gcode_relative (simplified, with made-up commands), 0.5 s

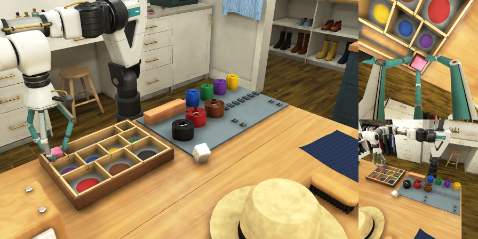R 267 -607 54, -2 -1 -100, -28 -96 1, 44, tips 0 -26 199, 26 15 199, -25 15 200. Base. Camera 937 -999 543, -47 73 -49, 84 54 -1

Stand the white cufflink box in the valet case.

G91 G1 X60.6 Y38.8 Z30.6 A1.6 B3.0 C-2.6 S56.1
M100 (thumb) 0.0 -3.5 0.0
M100 (index) 0.1 -0.7 0.1
M100 (middle) -1.8 0.9 -0.2
